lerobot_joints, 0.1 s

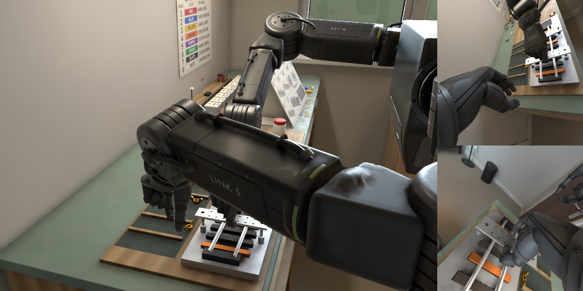R joints 96 6 -117 97 95 -26 -2, 402 138 70, -1 -1 -100, 1 100 -1, 16, tips 14 20 91, 14 58 92, 6 38 53, -8 35 47, -18 35 43. L joints 84 82 -86 113 106 -56 -29, 453 302 173, 0 0 -100, -58 82 1, 16, tips 13 -25 105, 20 -53 105, 5 -53 105, -9 -34 55, -18 -33 50. Torso joints 751. Base. Camera 248 750 514, 27 -87 -41, -96 -30 0
{"right_j1.pos": 96.0, "right_j2.pos": 6.2, "right_j3.pos": -117.3, "right_j4.pos": 97.1, "right_j5.pos": 95.3, "right_j6.pos": -26.5, "right_j7.pos": -2.3, "right_grip.pos": 19, "right_thumb_x.pos": 14.0, "right_thumb_y.pos": 19.8, "right_thumb_z.pos": 90.9, "right_index_x.pos": 14.2, "right_index_y.pos": 57.6, "right_index_z.pos": 91.5, "right_middle_x.pos": 5.6, "right_middle_y.pos": 38.1, "right_middle_z.pos": 52.9, "right_ring_x.pos": -8.5, "right_ring_y.pos": 35.3, "right_ring_z.pos": 47.1, "right_little_x.pos": -18.1, "right_little_y.pos": 35.5, "right_little_z.pos": 42.7, "left_j1.pos": 84.4, "left_j2.pos": 82.1, "left_j3.pos": -85.8, "left_j4.pos": 113.1, "left_j5.pos": 105.6, "left_j6.pos": -56.0, "left_j7.pos": -29.3, "left_grip.pos": 19, "left_thumb_x.pos": 12.5, "left_thumb_y.pos": -25.1, "left_thumb_z.pos": 104.7, "left_index_x.pos": 19.6, "left_index_y.pos": -53.2, "left_index_z.pos": 105.2, "left_middle_x.pos": 5.1, "left_middle_y.pos": -53.4, "left_middle_z.pos": 105.3, "left_ring_x.pos": -8.5, "left_ring_y.pos": -34.3, "left_ring_z.pos": 55.3, "left_little_x.pos": -17.5, "left_little_y.pos": -33.2, "left_little_z.pos": 50.1, "t1.pos": 751.3, "forward.pos": 0.0, "left.pos": 0.0, "turn_left.pos": 0.0}

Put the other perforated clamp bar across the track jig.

{"right_j1.pos": 95.5, "right_j2.pos": 5.8, "right_j3.pos": -117.6, "right_j4.pos": 96.4, "right_j5.pos": 95.3, "right_j6.pos": -26.6, "right_j7.pos": -1.9, "right_grip.pos": 0, "right_thumb_x.pos": 13.9, "right_thumb_y.pos": 24.6, "right_thumb_z.pos": 88.9, "right_index_x.pos": 15.1, "right_index_y.pos": 52.0, "right_index_z.pos": 89.4, "right_middle_x.pos": 5.6, "right_middle_y.pos": 38.2, "right_middle_z.pos": 52.9, "right_ring_x.pos": -8.8, "right_ring_y.pos": 34.6, "right_ring_z.pos": 47.7, "right_little_x.pos": -17.8, "right_little_y.pos": 35.5, "right_little_z.pos": 42.6, "left_j1.pos": 84.4, "left_j2.pos": 82.1, "left_j3.pos": -85.8, "left_j4.pos": 113.1, "left_j5.pos": 105.6, "left_j6.pos": -56.0, "left_j7.pos": -29.2, "left_grip.pos": 19, "left_thumb_x.pos": 12.6, "left_thumb_y.pos": -25.1, "left_thumb_z.pos": 104.7, "left_index_x.pos": 19.7, "left_index_y.pos": -52.7, "left_index_z.pos": 105.5, "left_middle_x.pos": 5.1, "left_middle_y.pos": -53.9, "left_middle_z.pos": 105.7, "left_ring_x.pos": -8.6, "left_ring_y.pos": -34.4, "left_ring_z.pos": 54.5, "left_little_x.pos": -17.6, "left_little_y.pos": -33.2, "left_little_z.pos": 49.9, "t1.pos": 751.3, "forward.pos": 0.0, "left.pos": 0.1, "turn_left.pos": 0.0}
